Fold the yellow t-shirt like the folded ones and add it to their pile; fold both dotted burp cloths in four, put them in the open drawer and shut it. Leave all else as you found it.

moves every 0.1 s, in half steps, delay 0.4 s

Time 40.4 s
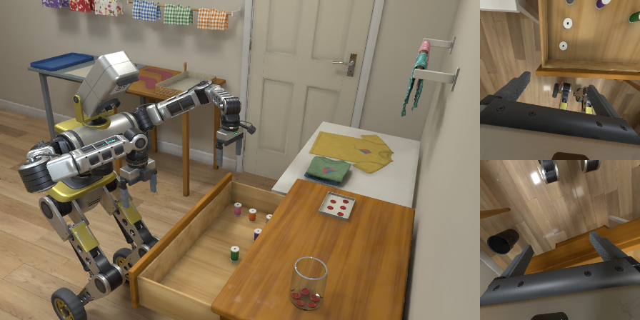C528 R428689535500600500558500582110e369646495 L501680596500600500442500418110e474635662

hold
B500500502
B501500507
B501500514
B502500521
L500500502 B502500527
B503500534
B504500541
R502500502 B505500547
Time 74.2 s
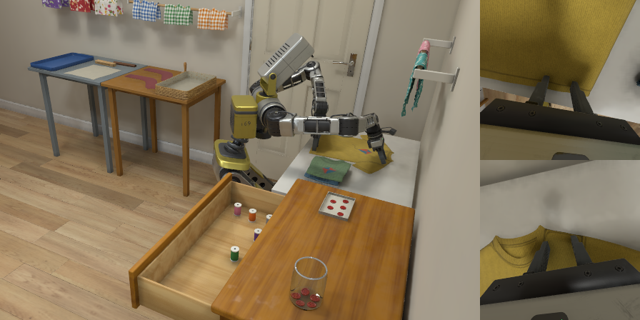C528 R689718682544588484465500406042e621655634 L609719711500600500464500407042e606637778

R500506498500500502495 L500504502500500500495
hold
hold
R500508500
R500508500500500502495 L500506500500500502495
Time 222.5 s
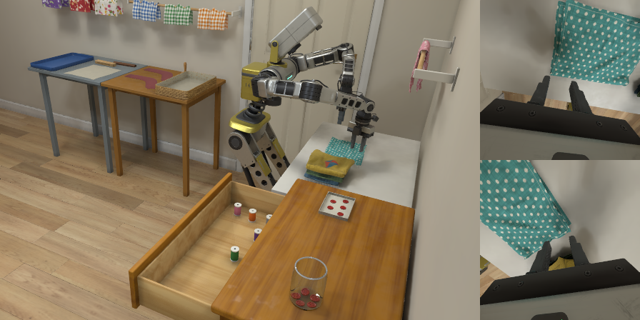C528 R651699677500600500565500424036e584626656 L643692737500600499457500410039e653617805

R507490515500518500500
R507494511500512500500
R503496505500506500500
R500498502500502500500
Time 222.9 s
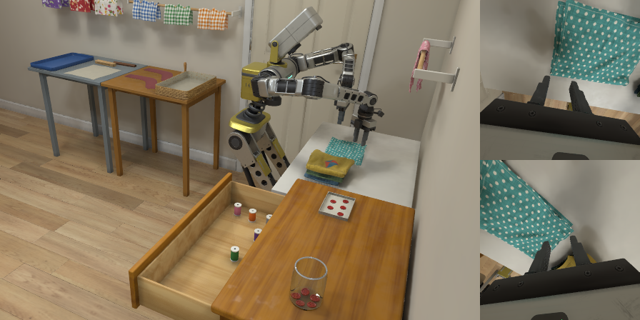C528 R653694681500600500547500412039e586623660 L643692737500600499457500410039e653617805

hold
hold
R505502505500508500500 L495500495
R511502512500516500503 L489502488500500500503
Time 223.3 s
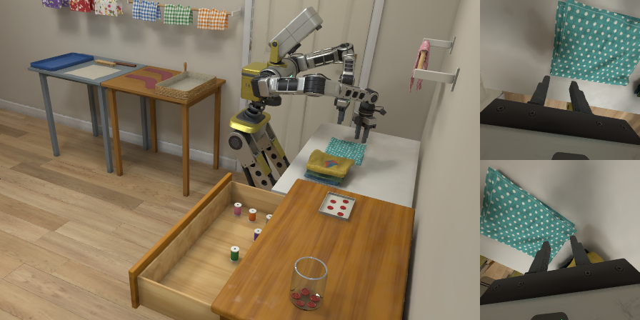C528 R654693683500600500541500409039e587622661 L643692737500600499457500410039e653617805

R515504519500522502500 L485504481
R515506521500528502500 L483506479500500498500
R515508523498530502500 L481508478
R515510521498530500500 L480510476
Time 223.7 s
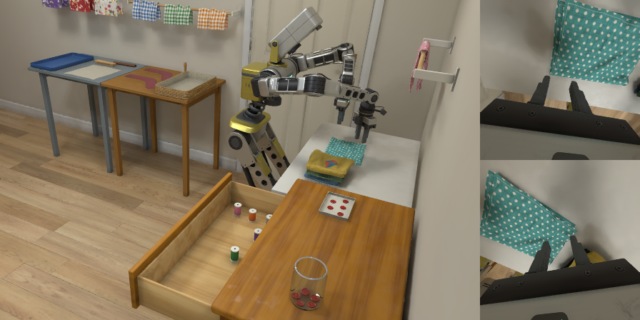C528 R655693684500600500536500407042e588622662 L642692736500600499457500410042e653617804

R515512521500532500500 L482512475500498498500
R515514519500532502500 L482516475
R513516520500530502500 L483518477
R511520520500530502503 L485520477498500498503
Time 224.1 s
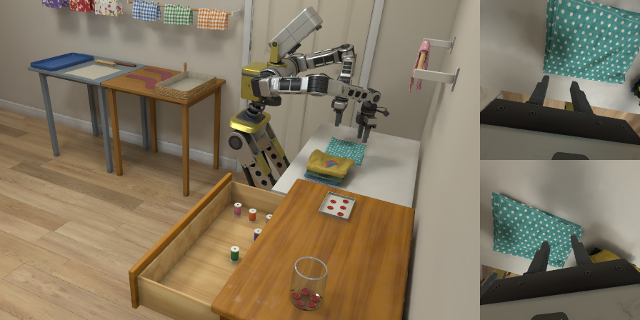C528 R658694688498600500516500401042e592623666 L638694731501600499457500410042e653617798

R508520519500532500500 L487520476
R508522519500530500500 L487522476
R508526519500526500500 L489526476500498500500
R508532517498522500500 L490532474
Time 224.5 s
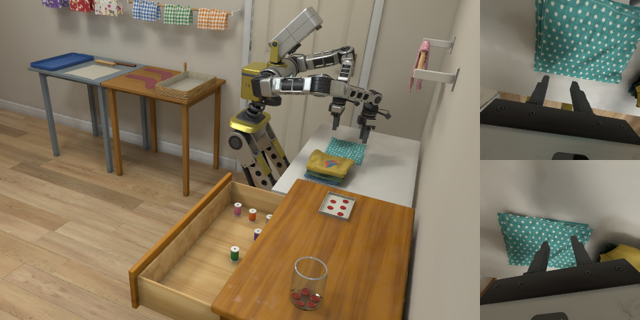C528 R661698693497600501493501400045e596626670 L634698726503600499458500409045e652619792

R505540515498518500500 L489542476
R503548516500516500500 L489548478
R503550512500514500500 L491548479500498500500e491522469
R502544510500512500500 L492544481
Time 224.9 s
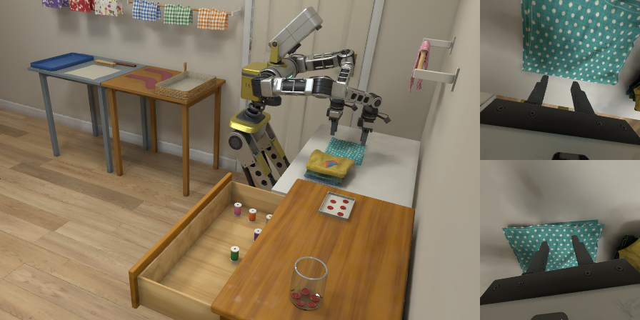C528 R663703696497600501473500404045e599628674 L632703720503600499459500409045e651623785

R502534508500510500500 L495534485
R501526506500506500500 L496526491
R499514504
L500504498
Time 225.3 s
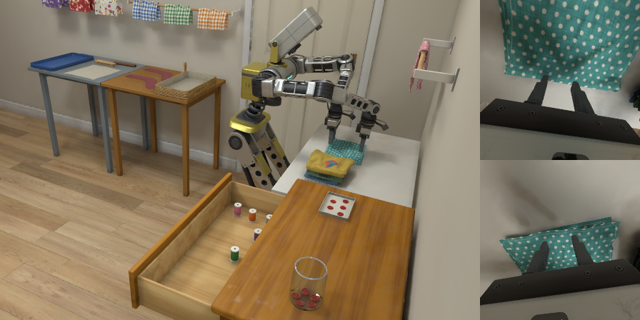C528 R663713699497600501463500407045e601634676 L630713716503600499460500408045e649628779

hold
hold
hold
R500502500 L500502500
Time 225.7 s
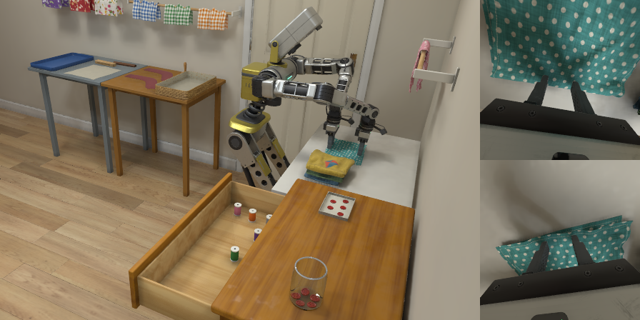C528 R663717700497600501460500408045e602636677 L629717715503600499460500408045e648630777

R500506500
R500508500 L500504500
R500508500
R500506500500500500497 L500502500
R500506500 L500502500
R502504500 L500504500
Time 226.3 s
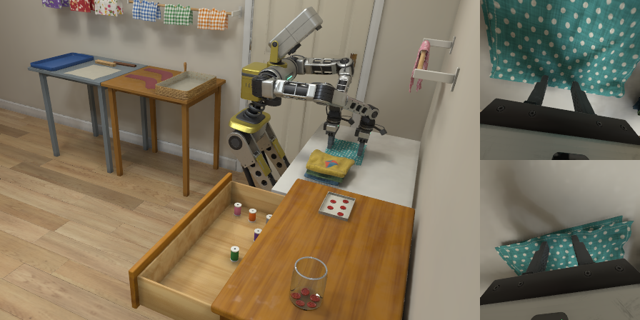C528 R663718700497600501460500408045e602637677 L629717715503600499460500408045e648631777

R500504500
R500504500 L500504502
hold
R500506500 L500504500
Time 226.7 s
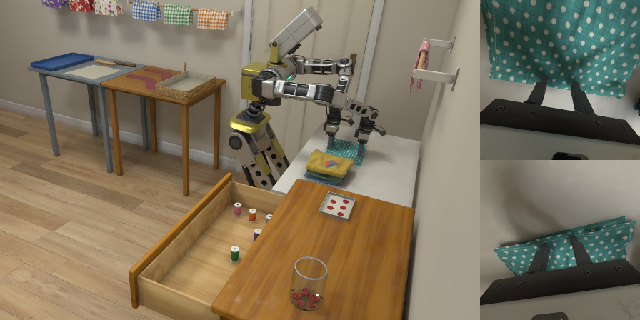C528 R663719700497600501460500408042e602637677 L629718715503600499460500408045e648631777

R500506498500500500503
hold
L502500500500500500497
R500506500500502500497 L502500500500500500496
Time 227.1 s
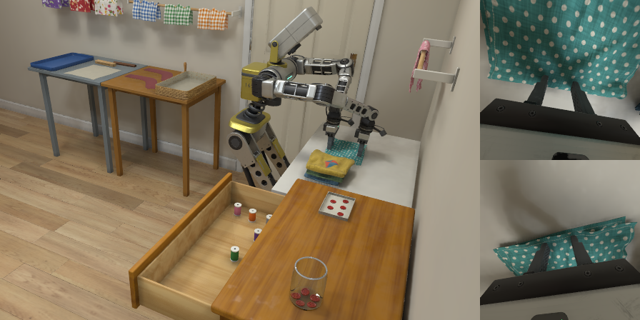C528 R663719700497600501460500408042e602638677 L629718715503600499460500408045e648631777

hold
L500500500500500500503
hold
hold
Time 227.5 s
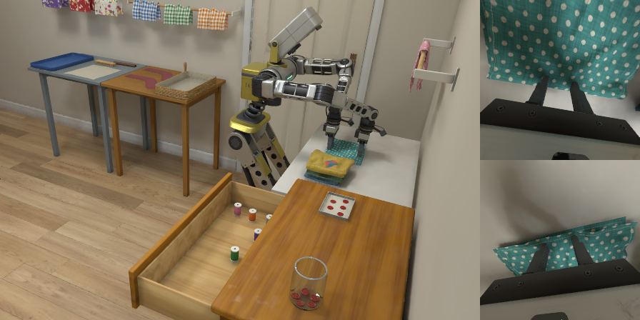C528 R664719700497600501460500408043e602637677 L629718715503600499460500408041e648631777

hold
L500502500
R498504498500500502503 L500506500
L500508500
R500506498500500502497 L502506500
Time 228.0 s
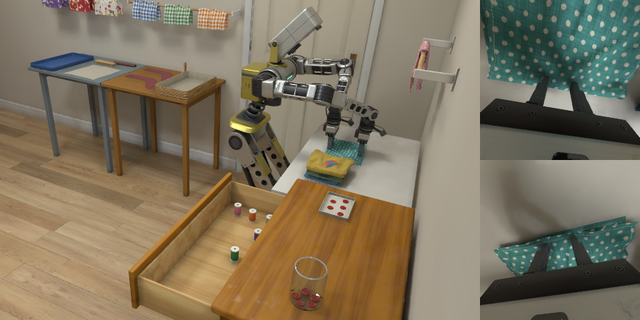C528 R664719700497600501459500409042e602637677 L629718715503600499460500408043e648631777

L502506500
L502508500
R498506500
hold
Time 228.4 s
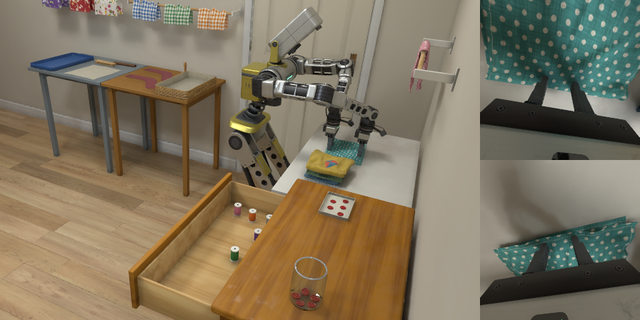C528 R664719700497600502460500409045e602638677 L629719715503600499460500408044e648632776

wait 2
R498506500500500500503
R498508500500500500490 L500506500500500498490
hold
R500506498 L502506500500500500500
L502508502500500500497
